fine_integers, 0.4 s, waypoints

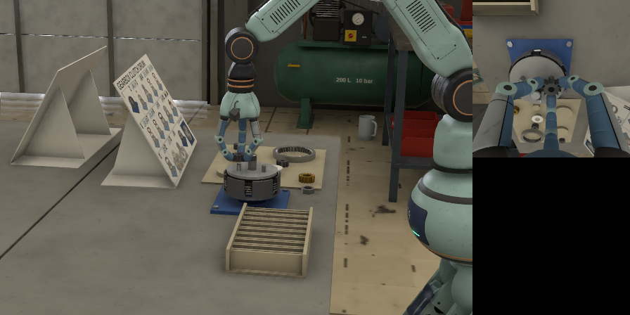R 480 -3 121, 0 -1 -100, 76 -64 1, 28, tips 0 -22 146, 19 11 146, -19 11 147. Base. Camera 548 1740 644, -3 -96 -29, -100 3 1
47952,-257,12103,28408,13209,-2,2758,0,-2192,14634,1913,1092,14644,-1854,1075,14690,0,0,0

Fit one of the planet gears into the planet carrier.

47952,-257,11303,28406,13212,-2,1295,0,-1765,14476,1324,845,14423,-1152,656,14388,44,45,-1
